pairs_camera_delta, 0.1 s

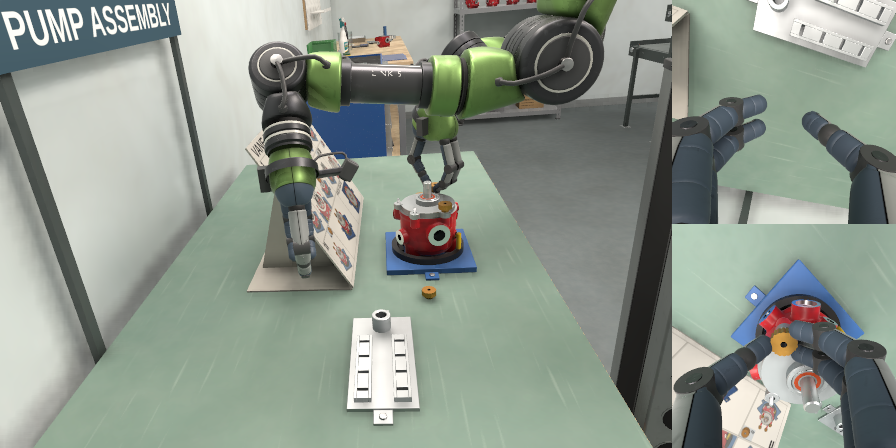R 190 -80 964, 8 91 40, 70 23 -68, 14, tips 0 -18 144, 12 13 146, -12 13 146. L -45 45 676, 9 91 41, 12 40 -91, 30, tips 0 24 145, 12 -23 147, -12 -23 146. Base. Camera 1319, -9 -91 -41

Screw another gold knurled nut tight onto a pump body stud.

R: position x=+0 y=-1 z=+0 rotation rx=+2.2 ry=+15.4 rz=+6.9 grip=-14 thumb thumb_x=+0 thumb_y=+4 thumb_z=-1 index index_x=+0 index_y=-3 index_z=-1 middle middle_x=+0 middle_y=-2 middle_z=-1 | L: position x=+0 y=+0 z=+0 thumb thumb_x=+0 thumb_y=+0 thumb_z=+0 index index_x=+0 index_y=+0 index_z=+0 middle middle_x=+0 middle_y=+0 middle_z=+0 | base forward=+0 left=+0 turn_left=+0.0
